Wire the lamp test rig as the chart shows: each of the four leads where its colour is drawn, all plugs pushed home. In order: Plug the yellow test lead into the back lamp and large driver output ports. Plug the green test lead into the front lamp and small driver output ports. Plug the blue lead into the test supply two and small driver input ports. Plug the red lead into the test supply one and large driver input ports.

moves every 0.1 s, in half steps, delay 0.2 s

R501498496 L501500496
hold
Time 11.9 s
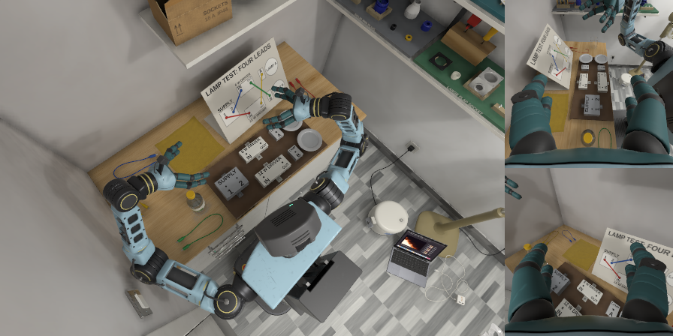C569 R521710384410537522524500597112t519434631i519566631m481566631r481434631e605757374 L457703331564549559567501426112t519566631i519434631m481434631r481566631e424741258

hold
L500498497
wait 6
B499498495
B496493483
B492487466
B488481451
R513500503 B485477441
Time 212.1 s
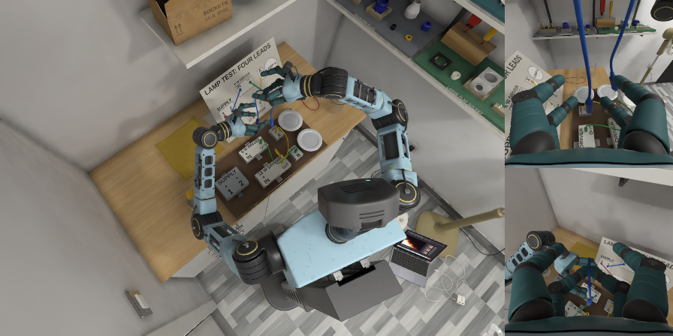C569 R513685386416547528531500595066t519459631i519541631m481506627r481495627e618707374 L509730387579530554556502417066t519541631i519459631m481475631r481525631e465755293

hold
hold
L504498498
L506498499
hold
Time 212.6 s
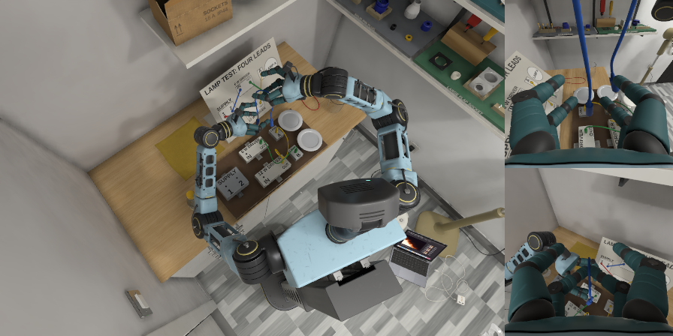C569 R513685386416547528531500595066t519459631i519541631m481506627r481495627e618707374 L510730388579530554556502417066t519541631i519459631m481475631r481525631e466754293

hold
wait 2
L498498496
L497498495
L497498495
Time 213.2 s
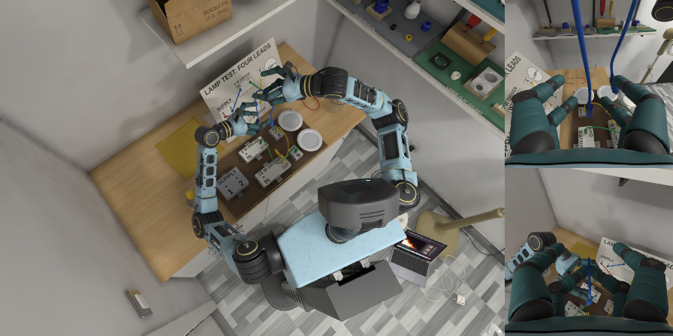C569 R513685386416547528531500595066t519459631i519541631m481506627r481495627e618707374 L511730388579530554556502417066t519541631i519459631m481475631r481525631e466754294

hold
hold
hold
Lm500507502r500492502
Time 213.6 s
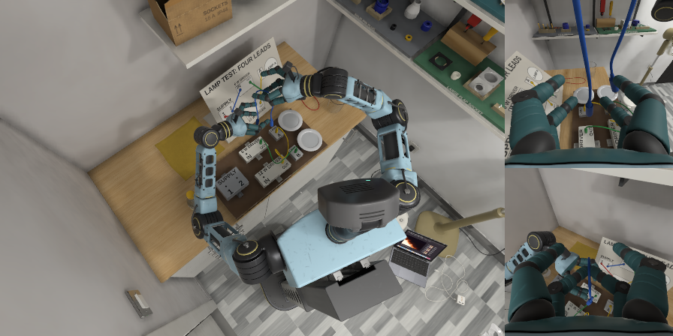C569 R513685386416547528531500595066t519459631i519541631m481506627r481495627e618707374 L510730388579530554556502417066t519541631i519459631m481475631r481525631e466754293

Lm500516495r500484495
Lm500516495r500484495
Lm500516494r500484494
Lm500515493r500485493
Lm500515492r500485492
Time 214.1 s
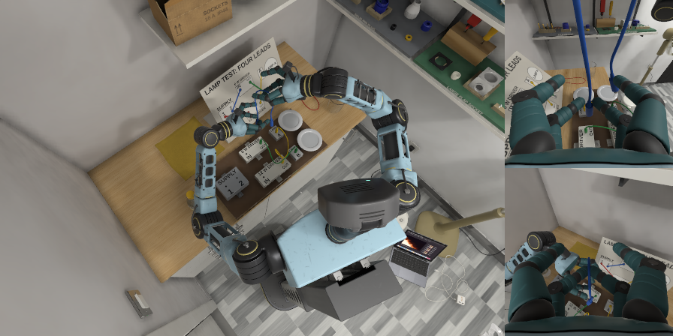C569 R513685386416547528531500595066t519459631i519541631m481506627r481495627e618707374 L510730388579530554556502417066t519541631i519459631m481489628r481511628e466754293

hold
hold
Lr500486493
hold
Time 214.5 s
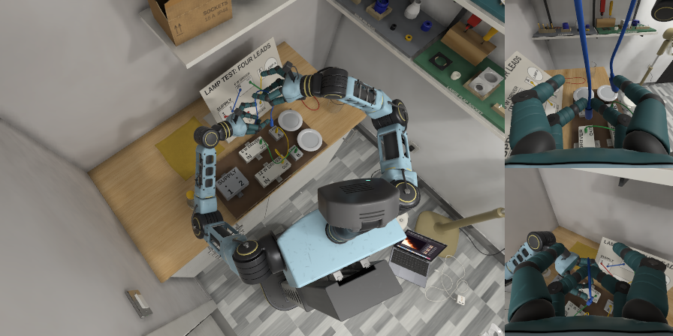C569 R513685386416547528531500595066t519459631i519541631m481506627r481495627e618707374 L510730388579530554556502417066t519541631i519459631m481492627r481508627e466754293

hold
Lm500493498r500507498
hold
hold
Lm500490500r500509500
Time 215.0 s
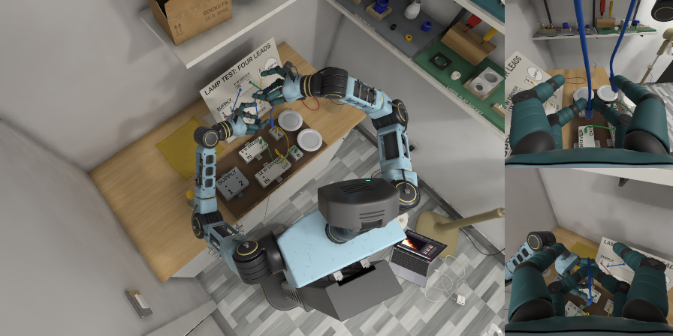C569 R513685386416547528531500595066t519459631i519541631m481506627r481495627e618707374 L510730388579530554556502417066t519541631i519459631m481489626r481510626e466754293

Lm500488504r500513504
Lm500493504r500508504
Lr500504503
Lm500498503r500502503
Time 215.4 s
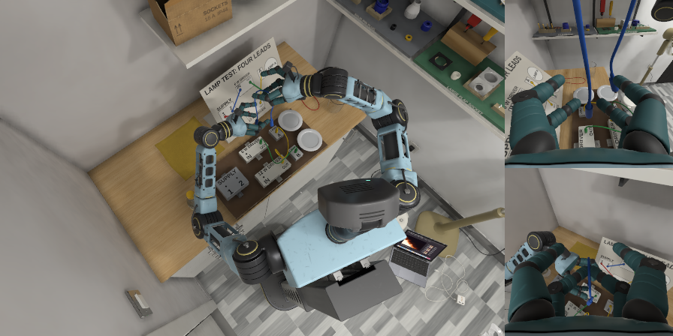C569 R513685386416547528531500595066t519459631i519541631m481506627r481495627e618707374 L510730388579530554556502417066t519541631i519459631m481478627r481521627e466754293

Lr500502502
Lm500498502
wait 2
L498500496
L497500495
L497500495
hold
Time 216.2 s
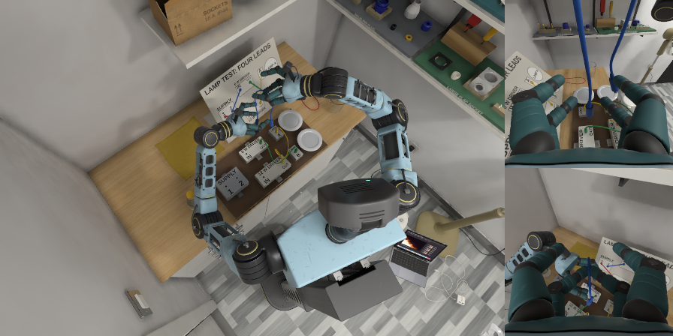C569 R513685386416547528531500595066t519459631i519541631m481506627r481495627e618707374 L510730388579530554556502417066t519541631i519459631m481474631r481526631e466754293

hold
hold
Lm500508501r500493502
Lm500516495r500484495
Lm500516495r500484495
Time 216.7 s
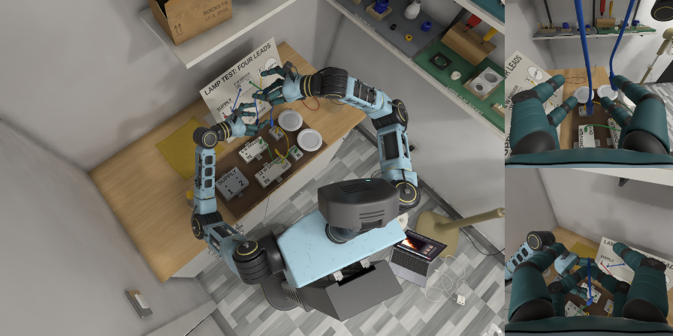C569 R513685386416547528531500595066t519459631i519541631m481506627r481495627e618707374 L509730387579530554556502417066t519541631i519459631m481475631r481525631e465755293

Lm500516494r500484494
Lm500515493r500485493
Lm500514492r500486492
Lm500514492r500486492
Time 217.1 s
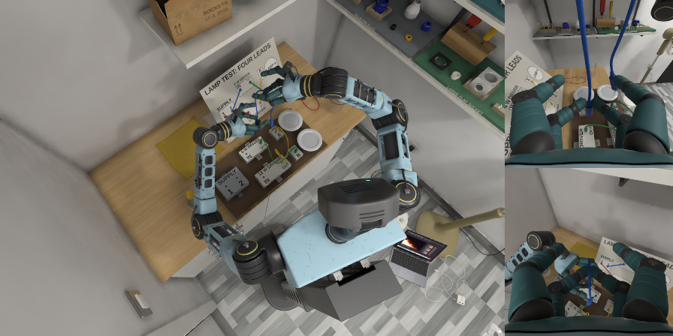C569 R513685386416547528531500595066t519459631i519541631m481506627r481495627e618707374 L509730387579530554556502417066t519541631i519459631m481491627r481510627e465755293

hold
hold
R508500499 L500490500503500505500
R520502503 L499478504510502510500
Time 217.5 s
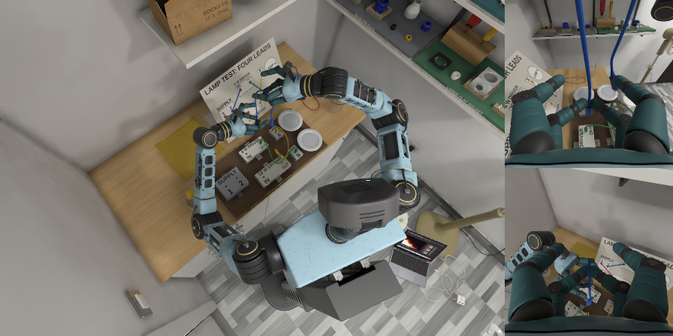C569 R513685386416547528531500595066t519459631i519541631m481506627r481495627e618707374 L509730387579530554556502417066t519541631i519459631m481491626r481509626e465755293

R540504511 L496454512519504521500
R558506518 L495432519529506528500
R572510522500500503500 L494414521535506536500
R578512524 L495406519539504541500
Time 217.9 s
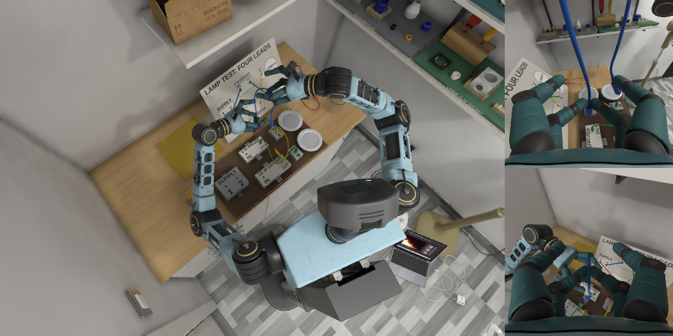C569 R515686386416547528531500595066t519459631i519541631m481506627r481495627e621708374 L508727388578532554554510417066t519541631i519459631m481491626r481509626e465752295

R581516523502500504500e577526480 L495402516540504542500
R579520522502500504500e580524474 L494400513539504541500
R575528521502500504500 L494398508537504540500
R566538517502500507500 L495398503536502541500
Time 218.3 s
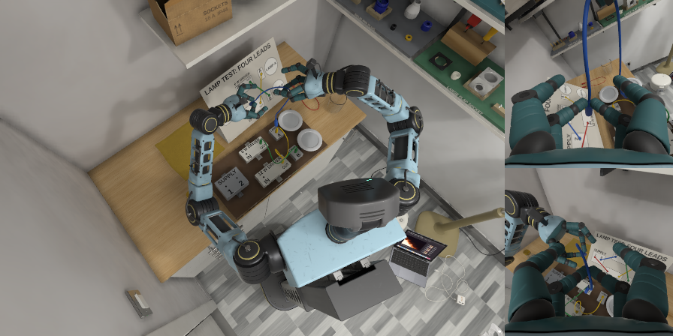C569 R531688392415545528531500595066t519459631i519541631m481506627r481495627e633713371 L507709393571537560544544422066t519541631i519459631m481491626r481509626e462742303

R535550505503500510500 L494398501536502541500
R499558492503500510500 L497398498535502540500
R462552480503500510500 L495398493533502539500
R437540473502500507500 L496400489533500539500
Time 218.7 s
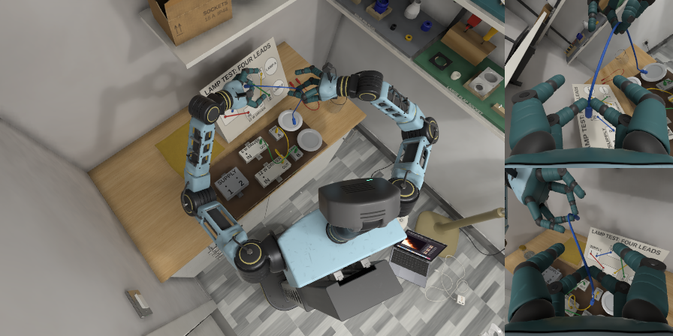C569 R540695394413540529532500595066t519459631i519541631m481506627r481495627e647718365 L506691395562540568527570434066t519541631i519459631m481491626r481509626e461729308

R425528469 L496400486533500539500
R421522468502500504500 L498400480533500539500
R421516468 L500400477531498538500
R422514466 L503402474530498536500
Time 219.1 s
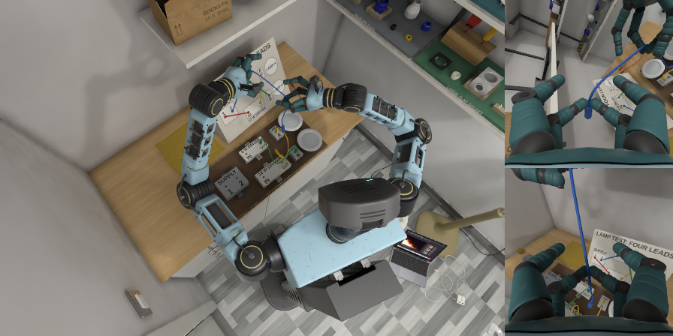C569 R531702391411536529532500595066t519459631i519541631m481506627r481495627e644723366 L505675394554540574510585447066t519541631i519459631m481491626r481509626e461716312

R425510469e430504521 L504406472528496535500
R431508471 L504414472525498533500
R446506478 L503434477519498525500
R464504484 L504456482513498516500
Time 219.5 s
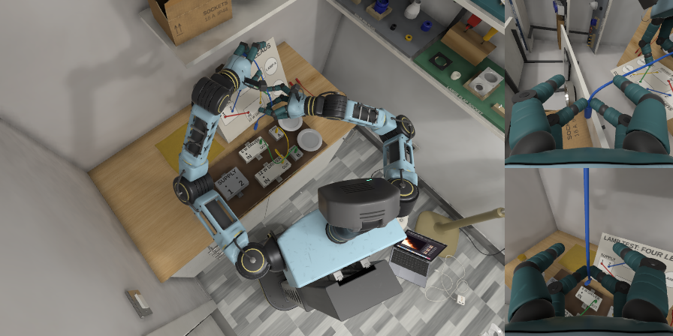C569 R515705385411535530531500595066t519459631i519541631m481506627r481495627e631726370 L505656390543536583487593466066t519541631i519459631m481491626r481509626e461703312

L503478490
L502490494
R500498497 L502496497502500501500
hold
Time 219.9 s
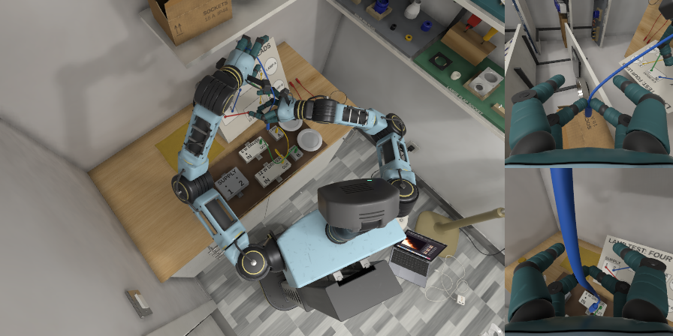C569 R509706383411535530532500595066t519459631i519541631m481506627r481495627e624726371 L505648387539534586478594473066t519541631i519459631m481491626r481509626e462696312

hold
hold
hold
hold
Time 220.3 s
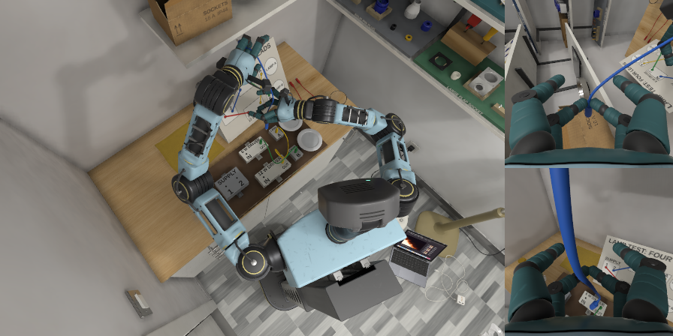C569 R509706383411535530532500595066t519459631i519541631m481506627r481495627e624726371 L506648387539534586478594473066t519541631i519459631m481491626r481509626e462696312

hold
hold
hold
hold
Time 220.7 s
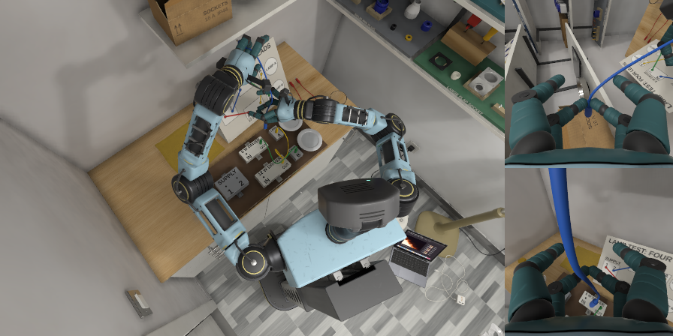C569 R509706383411535530532500595066t519459631i519541631m481506627r481495627e624726371 L506648387539534586478594473066t519541631i519459631m481491626r481509626e462696312

hold
hold
hold
hold
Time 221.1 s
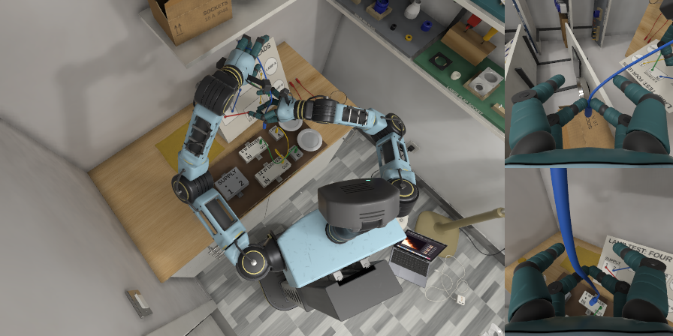C569 R509706383411535530532500595066t519459631i519541631m481506627r481495627e624726371 L506648387539534586478594473066t519541631i519459631m481491626r481509626e462696312

hold
hold
hold
hold
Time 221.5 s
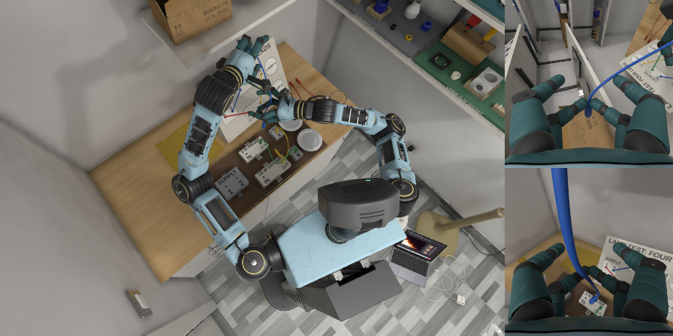C569 R509706383411535530532500595066t519459631i519541631m481506627r481495627e624726371 L506648387539534586478594473066t519541631i519459631m481491626r481509626e462696312

hold
hold
hold
hold
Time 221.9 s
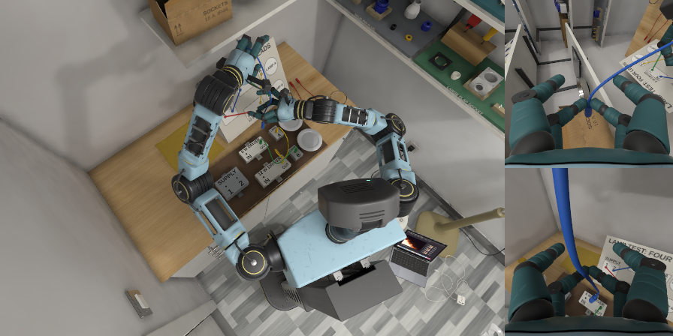C569 R509706383411535530532500595066t519459631i519541631m481506627r481495627e624726371 L506648387539534586478594473066t519541631i519459631m481491626r481509626e462696312

hold
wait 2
Rm500511504r500489504
Rm500513503r500487503
Rm500513503r500487503
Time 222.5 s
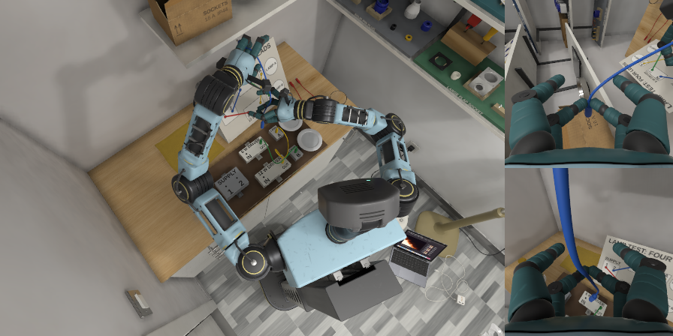C569 R509706383411535530532500595066t519459631i519541631m481506627r481494627e624726371 L506648387539534586478594473066t519541631i519459631m481491626r481509626e462696312

Rm500512502r500488502
Rm500510501r500490501
hold
hold
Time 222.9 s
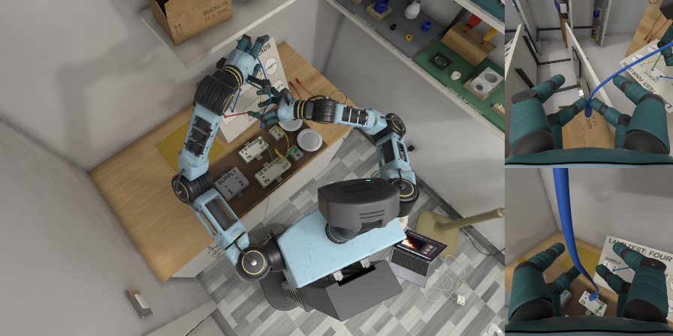C569 R509706383411535530532500595066t519459631i519541631m481520631r481480631e624726371 L506648387539534586478594473066t519541631i519459631m481491626r481509626e462696312

hold
hold
R512500494
R526504490502500501500
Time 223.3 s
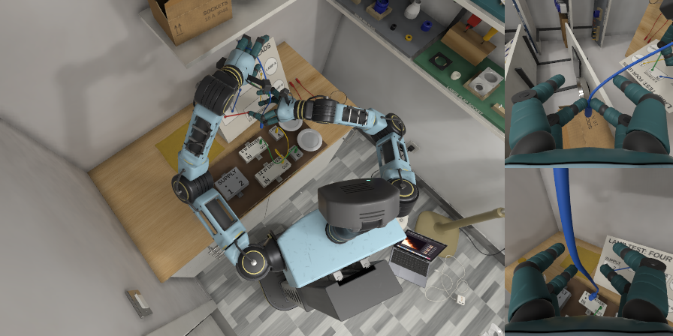C569 R509706383411535530532500595066t519459631i519541631m481525631r481475631e624726371 L506648387539534586478594473066t519541631i519459631m481491626r481509626e462696312

R552514483500500503500 L501500496
R571526478502500504500
R580542477501500506500
R576556478501498506500
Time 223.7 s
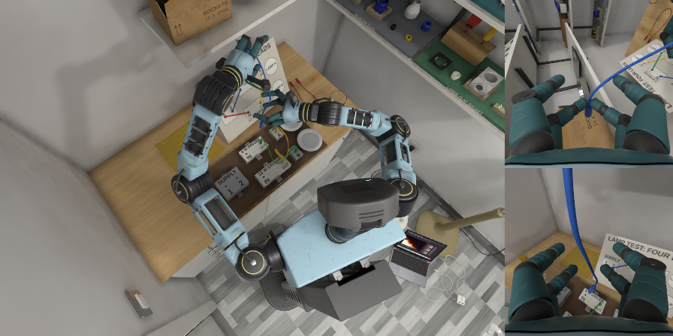C569 R515708381411533530532500595066t519459631i519541631m481525631r481475631e628727370 L505648387539534586478594473066t519541631i519459631m481491626r481509626e462696312

R565570483502498504500
R557578486502500504500e590506444
R547586489
R540586491
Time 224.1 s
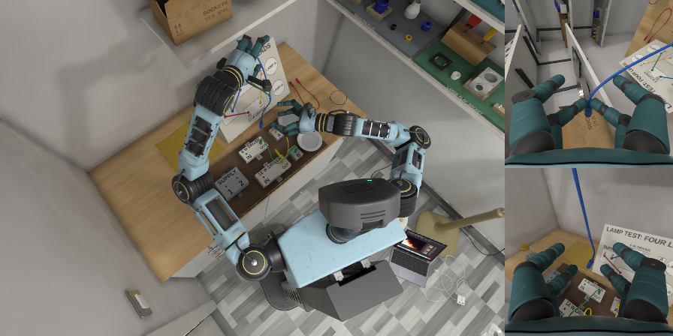C569 R528718378409530530532500595066t519459631i519541631m481525631r481475631e646731362 L506648387539534586478594473066t519541631i519459631m481491626r481509626e462697311

R531570494500498500500 L500498497
R519548495
R509524495
R502510497500500500500
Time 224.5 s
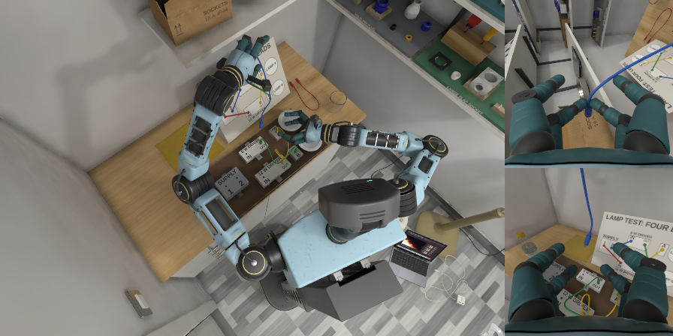C569 R535732377409529530531500595066t519459631i519541631m481525631r481475631e659731353 L506648387539534586478594473066t519541631i519459631m481491626r481509626e462697312

R500502497
hold
hold
R496492499497500500500
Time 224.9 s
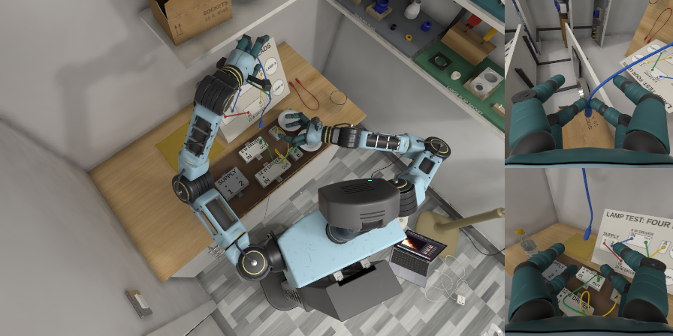C569 R535734377409528530531500595066t519459631i519541631m481525631r481475631e660731351 L506648388539534586478594473066t519541631i519459631m481491626r481509626e462696312

R489482504494500501500
R473470514485500506500
R457462522477500510500
R440468527467500512500
R432480528466500514500
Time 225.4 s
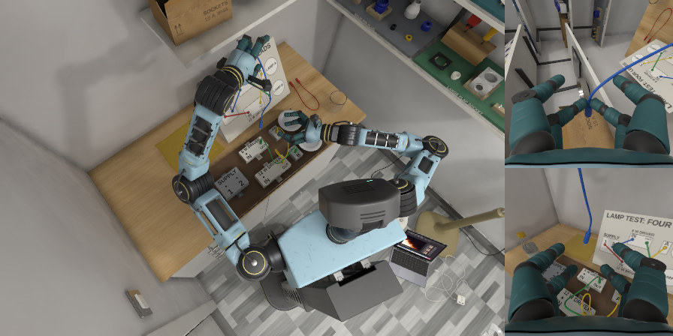C569 R534732378409529529531504595066t519459631i519541631m481525631r481475631e658732353 L506648387539534586478594473066t519541631i519459631m481491626r481509626e462696312

R427496524474500510500
R429506518485502506500
R443510511493502502500
R462508506
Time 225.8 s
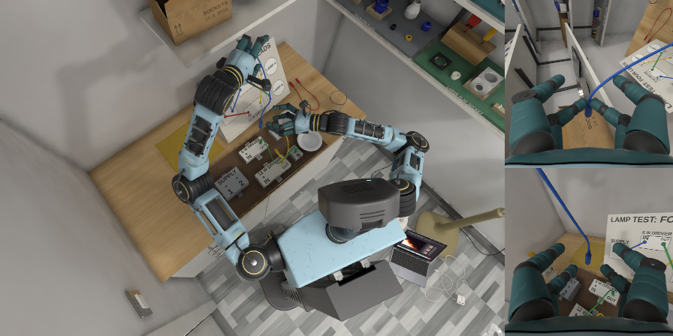C569 R522728384406527523530524592066t519459631i519541631m481525631r481475631e645737360 L506648388539534586478594473066t519541631i519459631m481491626r481509626e462696312

R482504501
hold
hold
R501500498
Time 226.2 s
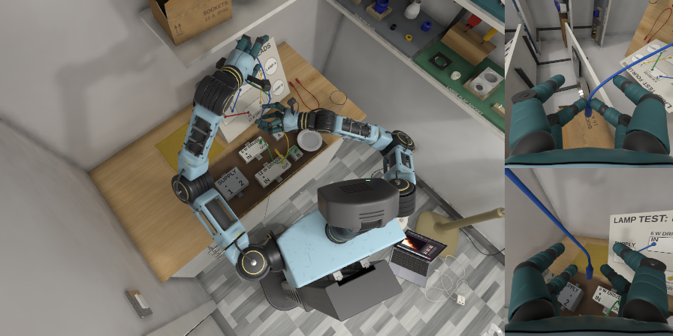C569 R514729386406527523530528591066t519459631i519541631m481525631r481475631e637741362 L505648387539534586478594473066t519541631i519459631m481491626r481509626e462696312

hold
R498500499
R493502499
R489504501
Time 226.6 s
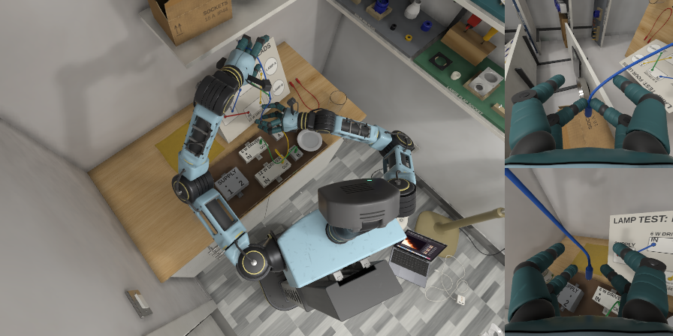C569 R514729386406527523530528591066t519459631i519541631m481525631r481475631e636741362 L506648387539534586478594473066t519541631i519459631m481491626r481509626e462696312

R492504501
hold
hold
hold
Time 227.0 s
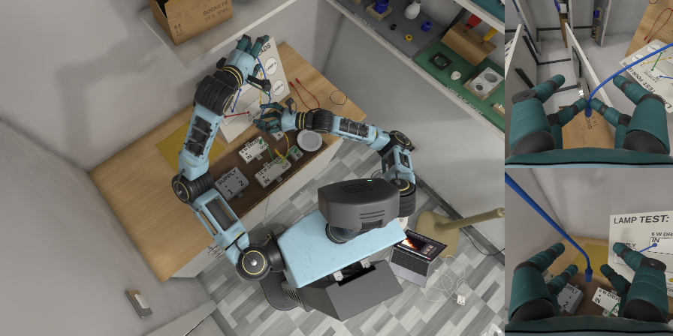C569 R512730386406527523530528591066t519459631i519541631m481525631r481475631e635742363 L506648387539534586478594473066t519541631i519459631m481491626r481509626e462696312

R500498497
R498498499
Re498494503
R498500499
hold
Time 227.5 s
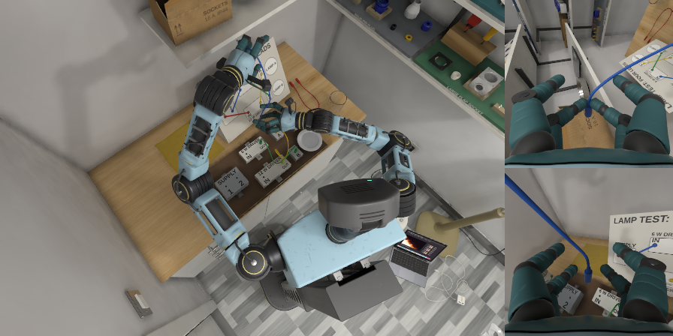C569 R512730387406527523530528591066t519459631i519541631m481525631r481475631e634742363 L506648387539534586478594473066t519541631i519459631m481491626r481509626e462696312

hold
hold
Rm500493500r500507500
Rm500486497r500514497
Rm500484495r500516495
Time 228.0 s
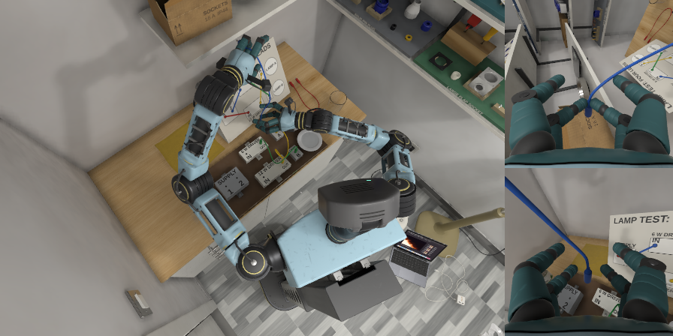C569 R512730387406527523530528591066t519459631i519541631m481525631r481475631e635741363 L506648387539534586478594473066t519541631i519459631m481491626r481509626e462696312

Rm500484495r500516495
Rm500485493r500515493
Rm500485493r500515493
Rm500486492r500514492
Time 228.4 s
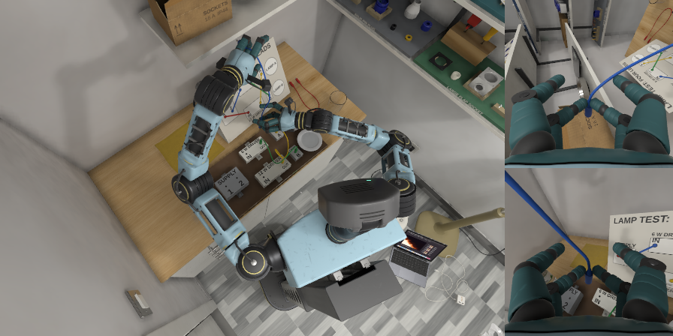C569 R512730387406527523530528591066t519459631i519541631m481511628r481489628e635741363 L505648387539534586478594473066t519541631i519459631m481491626r481509626e462696312

Rm500486492r500514492
hold
hold
hold
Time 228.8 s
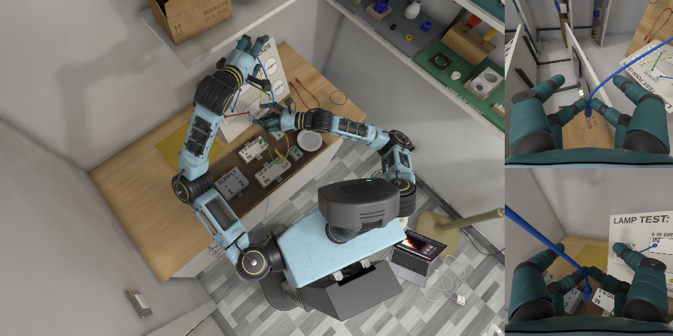C569 R512730387406527523530528591066t519459631i519541631m481506626r481495626e635741363 L506648387539534586478594473066t519541631i519459631m481491626r481509626e462696312

hold
hold
Rm500516505r500484505
hold
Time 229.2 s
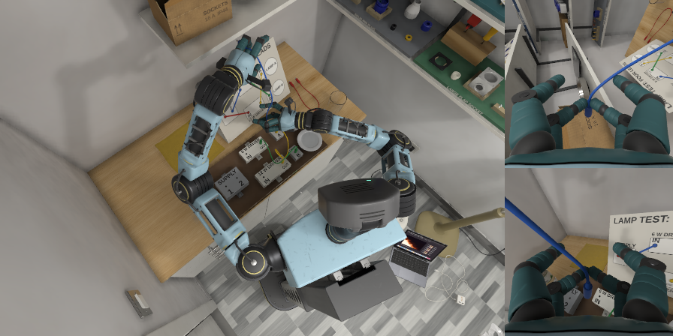C569 R512730387406527523530528591066t519459631i519541631m481505626r481495626e635741363 L506648387539534586478594473066t519541631i519459631m481491626r481509626e462696312

hold
Rm500512502r500488502
Rm500507501
hold
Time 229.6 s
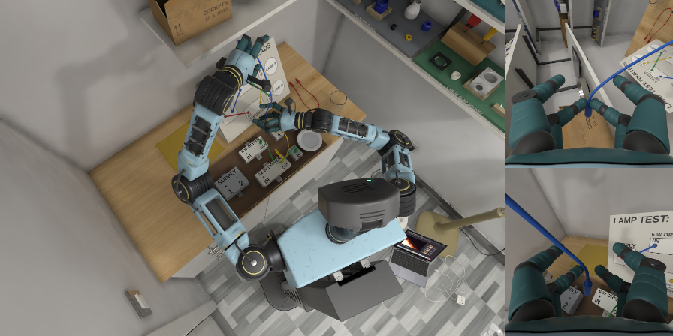C569 R512730387406527523530528591066t519459631i519541631m481518630r481482630e635741363 L506648387539534586478594473066t519541631i519459631m481491626r481509626e462696312

hold
hold
hold
hold
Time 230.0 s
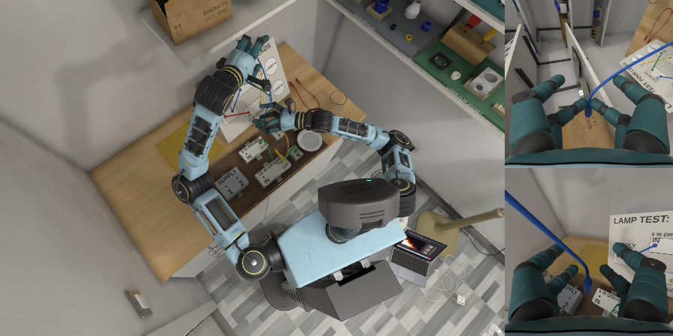C569 R512730387406527523530528591066t519459631i519541631m481525631r481475631e635741363 L506648387539534586478594473066t519541631i519459631m481491626r481509626e462696312

hold
hold
hold
hold
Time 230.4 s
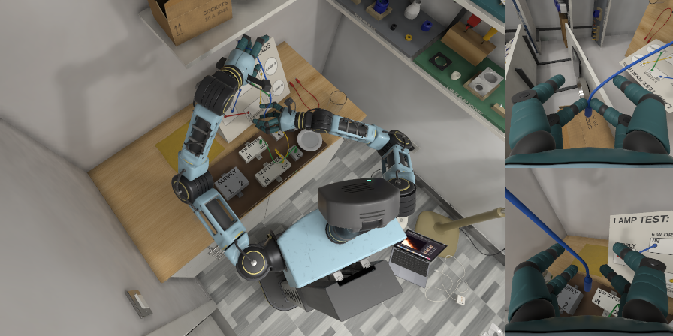C569 R512730387406527523530528591066t519459631i519541631m481525631r481475631e635741363 L506648387539534586478594473066t519541631i519459631m481491626r481509626e462696312

hold
hold
hold
hold
